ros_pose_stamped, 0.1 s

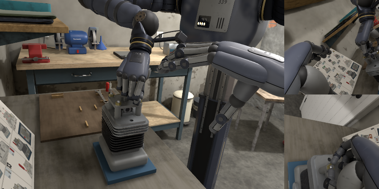R 493 -2 1055, 0 0 -100, 88 48 0, 1, tips 18 35 106, 18 59 108, 7 43 73, -10 40 65, -21 39 59. L 594 196 1166, 3 -65 -76, -4 76 -65, 96, tips 15 12 123, 21 -106 124, 4 -107 125, -13 -107 121, -28 -103 103. Base. Camera 895 335 1286, -72 -58 -36, -65 76 7
right_pose: {position: {x: 0.4927, y: -0.0019, z: 1.0547}, orientation: {x: -0.511, y: -0.859, z: 0.002, w: 0.000}}
right_gripper: {position: 0.0013}
right_thumb: {thumb_x: 0.0176, thumb_y: 0.0347, thumb_z: 0.1056}
right_index: {index_x: 0.0182, index_y: 0.0586, index_z: 0.1080}
right_middle: {middle_x: 0.0066, middle_y: 0.0435, middle_z: 0.0729}
right_ring: {ring_x: -0.0099, ring_y: 0.0404, ring_z: 0.0647}
right_little: {little_x: -0.0214, little_y: 0.0392, little_z: 0.0588}
left_pose: {position: {x: 0.5940, y: 0.1959, z: 1.1656}, orientation: {x: -0.022, y: 0.939, z: -0.344, w: 0.009}}
left_gripper: {position: 0.0960}
left_thumb: {thumb_x: 0.0153, thumb_y: 0.0124, thumb_z: 0.1229}
left_index: {index_x: 0.0213, index_y: -0.1058, index_z: 0.1242}
left_middle: {middle_x: 0.0044, middle_y: -0.1066, middle_z: 0.1250}
left_ring: {ring_x: -0.0126, ring_y: -0.1069, ring_z: 0.1215}
left_little: {little_x: -0.0279, little_y: -0.1030, little_z: 0.1030}
base: {forward: 0.0000, left: 0.0000, turn_left: 0.000}

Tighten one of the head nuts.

right_pose: {position: {x: 0.4921, y: -0.0031, z: 1.0546}, orientation: {x: -0.535, y: -0.845, z: 0.002, w: 0.000}}
right_gripper: {position: 0.0006}
right_thumb: {thumb_x: 0.0196, thumb_y: 0.0533, thumb_z: 0.0946}
right_index: {index_x: 0.0222, index_y: 0.0388, index_z: 0.0950}
right_middle: {middle_x: 0.0066, middle_y: 0.0435, middle_z: 0.0699}
right_ring: {ring_x: -0.0099, ring_y: 0.0403, ring_z: 0.0619}
right_little: {little_x: -0.0203, little_y: 0.0395, little_z: 0.0558}
left_pose: {position: {x: 0.5938, y: 0.1957, z: 1.1658}, orientation: {x: -0.022, y: 0.939, z: -0.344, w: 0.009}}
left_thumb: {thumb_x: 0.0158, thumb_y: 0.0116, thumb_z: 0.1235}
left_index: {index_x: 0.0213, index_y: -0.1060, index_z: 0.1243}
left_middle: {middle_x: 0.0039, middle_y: -0.1060, middle_z: 0.1254}
left_little: {little_x: -0.0281, little_y: -0.1047, little_z: 0.1025}
base: {forward: -0.0002, left: 0.0000, turn_left: 0.000}
